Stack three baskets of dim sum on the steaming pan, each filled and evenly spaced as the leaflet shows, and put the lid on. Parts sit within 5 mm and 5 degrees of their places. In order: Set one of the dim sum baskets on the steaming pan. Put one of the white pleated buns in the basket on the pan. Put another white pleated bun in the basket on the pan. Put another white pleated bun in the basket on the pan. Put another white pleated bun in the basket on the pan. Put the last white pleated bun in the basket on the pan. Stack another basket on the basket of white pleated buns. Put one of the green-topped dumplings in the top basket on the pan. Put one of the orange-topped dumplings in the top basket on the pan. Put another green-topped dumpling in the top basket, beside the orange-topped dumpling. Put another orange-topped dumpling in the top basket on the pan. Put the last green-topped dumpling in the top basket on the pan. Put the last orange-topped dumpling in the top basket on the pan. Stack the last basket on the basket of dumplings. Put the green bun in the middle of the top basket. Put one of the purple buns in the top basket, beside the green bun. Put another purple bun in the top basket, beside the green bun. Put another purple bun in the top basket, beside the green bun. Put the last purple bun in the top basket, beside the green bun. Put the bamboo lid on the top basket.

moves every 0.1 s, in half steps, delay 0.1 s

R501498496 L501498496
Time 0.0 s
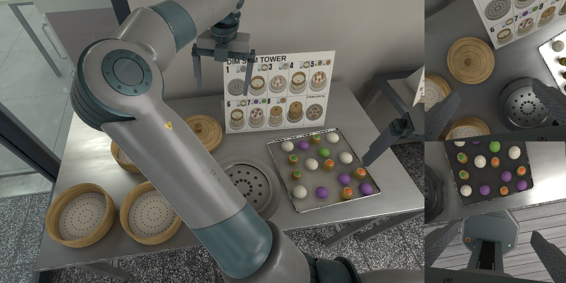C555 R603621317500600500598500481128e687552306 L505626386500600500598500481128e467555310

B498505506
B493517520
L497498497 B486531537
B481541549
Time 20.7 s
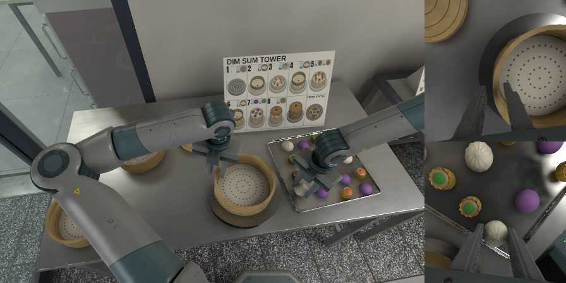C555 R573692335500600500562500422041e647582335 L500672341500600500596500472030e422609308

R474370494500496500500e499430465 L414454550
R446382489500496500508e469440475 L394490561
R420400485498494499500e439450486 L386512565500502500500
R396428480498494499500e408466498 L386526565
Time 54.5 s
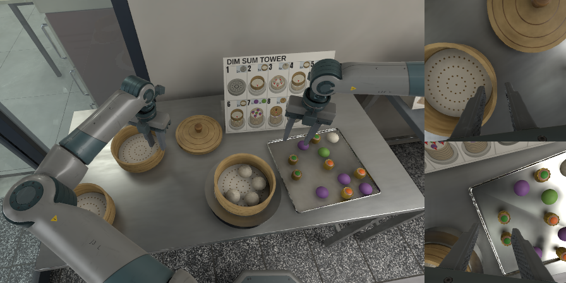C555 R567666368499600500596501473057e648586337 L448680371500600500595500469034e411616294

R623538558500510500500
R622540557500510500500
R621546554501510498500
R619550553501508498500
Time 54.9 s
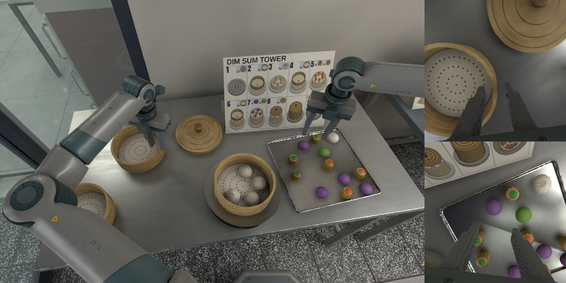C555 R587672378499600500595501468057e662591334 L448680371500600500595500469034e411617294

R616554555501508498500
R615556552500508500500e545544490
R600550546e536536491
R582540537
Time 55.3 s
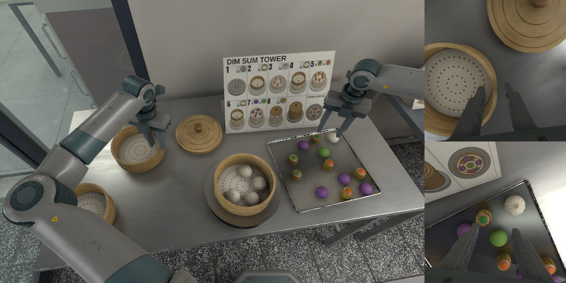C555 R608682388500600499593500462057e671599332 L448680371500600500595500469034e411617294

R553524523503502499500
hold
hold
hold
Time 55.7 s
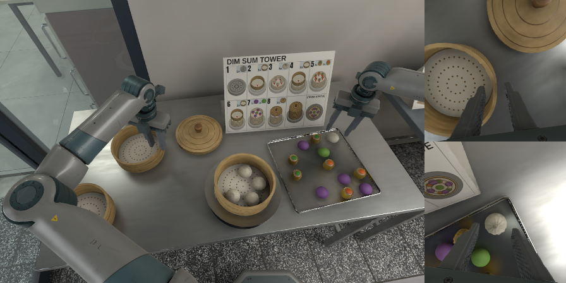C555 R619687393500600500592500461057e675602331 L448680371500600500595500469034e411616294

hold
R501520498
R501540498
R501554496
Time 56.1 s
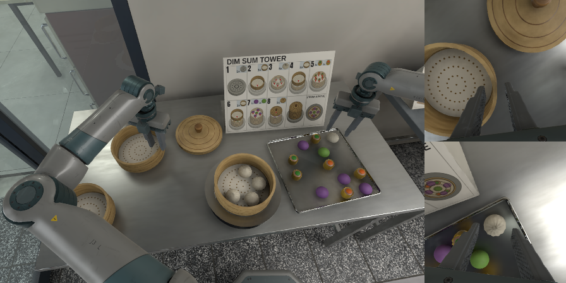C555 R619689393500600500592500461057e675602331 L448680371500600500595500469034e411616294

R501552498500500500497
R501544496500500500496
R501532498
R501520498502500501497
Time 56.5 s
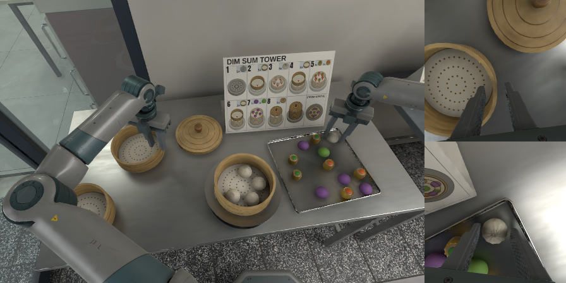C555 R619697393500600500592500461053e674607332 L448680371500600500595500469034e411616294

hold
hold
R501498498500500500497
hold
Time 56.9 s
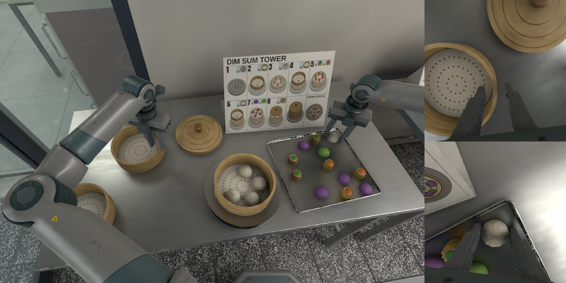C555 R619699393500600500592500461047e675608332 L448680371500600500595500469034e411616294

R501498498500500500497
hold
hold
R503498499500500500497
hold
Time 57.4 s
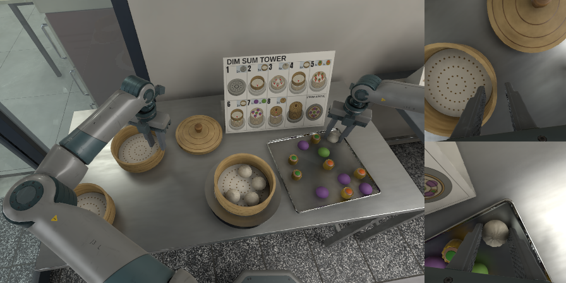C555 R619699393500600500592500461045e674608332 L448680371500600500595500469034e411616294

hold
hold
R501468498
R498438495500502500497
R474412485500510500496e489450496
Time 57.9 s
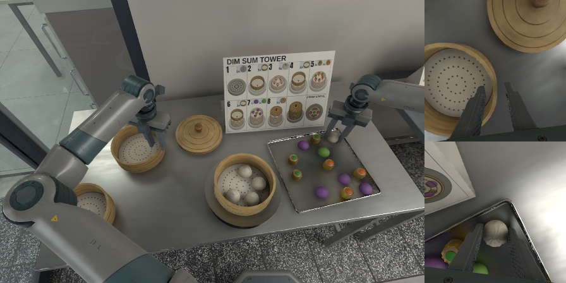C555 R619699393500600500592500461043e674608332 L448680371500600500595500469034e411616294

R447406470500520500508e479442498
R418416457500532500500e463444507
R401430450500542500508e452448511
R395446445500546500500e445454515
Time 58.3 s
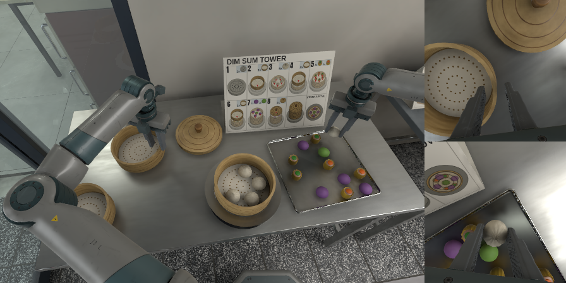C555 R612684390500600501588500453041e672599331 L448680371500600500595500469034e411616294

R393454445499548502500e440460517
R395458445499548502500e436460515
R397460446499548502500
R400462448499550502500
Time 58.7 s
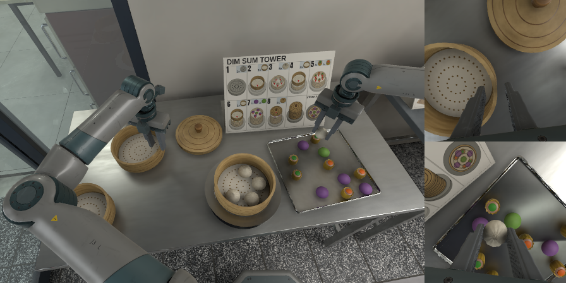C555 R597677382500600501575500434041e663591333 L448680371500600500595500469034e411616294

R402462448499550502500
R404462449499550502500
R404462449500548500500e424460507
R404464449500548500500e419458504
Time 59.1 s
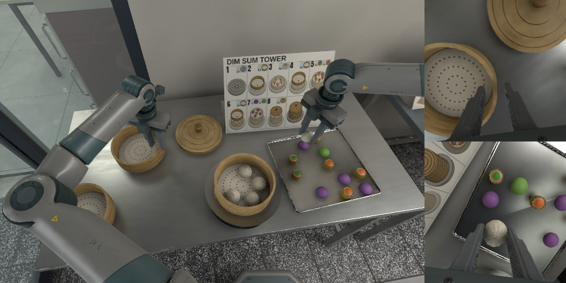C555 R578670373500600500550500414040e653585335 L448680371500600500595500469034e411617294

R404464449500548500500e416458501
R404466449499548502500e416462499
R404470449499548502500
R402474448499550502500
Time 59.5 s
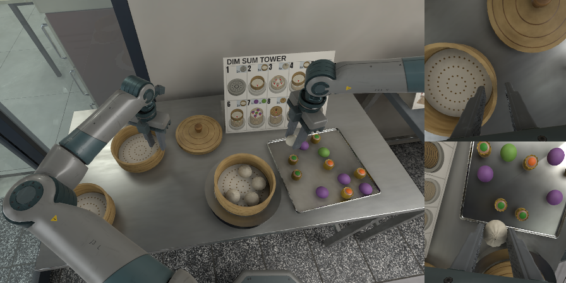C555 R564665366501600500529500404040e639577335 L448680371500600500595500469034e411616294

R398480447500550500500
R397486446500550500500
R395492445502548501500
R391500444501548503500e393482483
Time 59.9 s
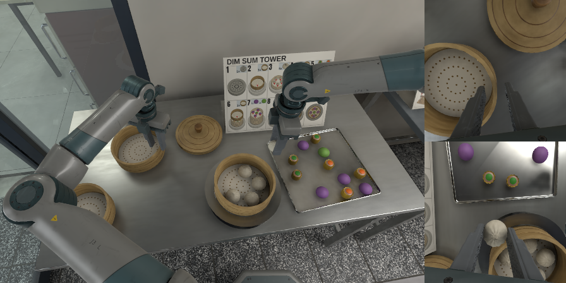C555 R546661357501600500497500400040e625572334 L448680371500600500595500469034e411616294

R390506441501548503500
R386512440499548502500
R384518439500546500500
R395520445500538500500
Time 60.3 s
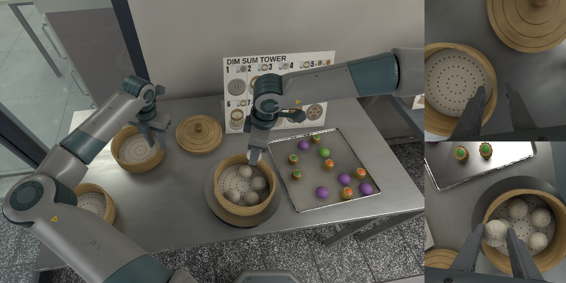C555 R528662348501600500470500405040e607569331 L448680371500600500595500469034e411617294

R411518452501526503500
R443510469501514503500
hold
hold
